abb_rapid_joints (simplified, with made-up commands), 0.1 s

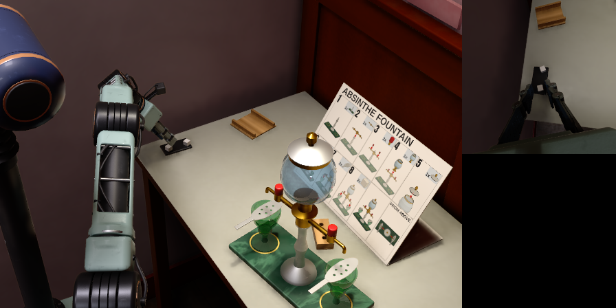R joints -68 64 11 53 -45 49 74, 365 694 63, 49 21 -85, 39 -92 0, 31. Torso joints 281. Base. Camera -74 -752 1222, 32 71 -63, 91 -41 0
MoveAbsJ [-67.9,63.7,10.6,53.1,-44.9,49.3,73.6], v10, fine, tool0;
g_MoveTo 30.8;
Set_torso [280.6];
Set_base [0.0,0.0,0.0];

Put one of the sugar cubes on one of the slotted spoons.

MoveAbsJ [-67.9,64.1,10.4,53.2,-45.0,48.8,73.9], v20, fine, tool0;
Set_base [0.1,0.2,0.0];
